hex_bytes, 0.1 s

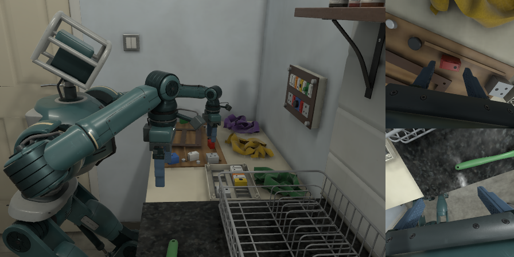R -64 368 678, 0 100 0, -6 0 -100, 110. L 97 554 1343, -1 100 0, 25 1 -97, 58. Base. Camera 617, 1 36 93, 100 -2 0

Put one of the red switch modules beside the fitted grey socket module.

80080080080080080000080180085A800800800786800800800
